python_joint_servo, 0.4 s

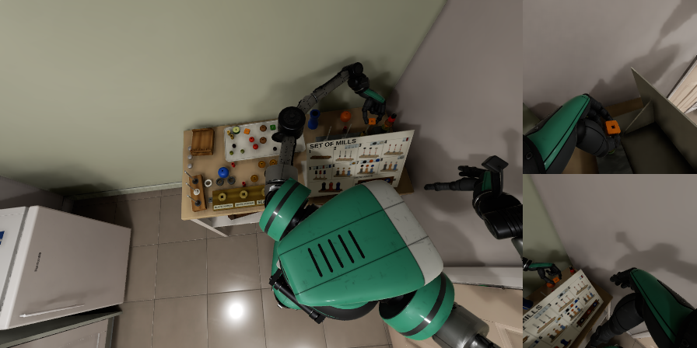R joints 23 133 38 129 130 -65 99, 328 -108 439, 16 52 -84, 87 -47 -13, 96, tips 15 -12 123, 21 106 124, 4 106 125, -13 107 122, -28 104 102. L joints 97 34 -94 49 142 -80 -28, 575 143 190, -51 -35 -78, -61 79 5, 13, tips 16 -27 124, 15 -67 125, 6 -44 68, -10 -41 61, -22 -40 55. Torso joints 275. Base. Camera -104 110 1070, 24 28 -93, 59 -80 -9
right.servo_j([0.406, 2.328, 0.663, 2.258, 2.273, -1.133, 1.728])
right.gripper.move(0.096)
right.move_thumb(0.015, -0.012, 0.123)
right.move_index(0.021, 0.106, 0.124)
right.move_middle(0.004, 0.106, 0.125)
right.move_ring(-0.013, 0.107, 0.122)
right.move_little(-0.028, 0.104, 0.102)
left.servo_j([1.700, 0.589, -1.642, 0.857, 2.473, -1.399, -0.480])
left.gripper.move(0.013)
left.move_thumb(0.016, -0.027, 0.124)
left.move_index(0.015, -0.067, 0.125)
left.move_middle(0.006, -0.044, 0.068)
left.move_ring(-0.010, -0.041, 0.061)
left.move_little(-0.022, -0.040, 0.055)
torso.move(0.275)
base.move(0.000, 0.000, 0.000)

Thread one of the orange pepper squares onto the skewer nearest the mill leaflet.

right.servo_j([0.407, 2.327, 0.663, 2.258, 2.273, -1.134, 1.728])
left.servo_j([1.692, 0.591, -1.640, 0.864, 2.470, -1.392, -0.483])
left.gripper.move(0.008)
left.move_thumb(0.016, -0.030, 0.123)
left.move_index(0.016, -0.064, 0.125)
left.move_ring(-0.010, -0.041, 0.060)
left.move_little(-0.021, -0.040, 0.055)
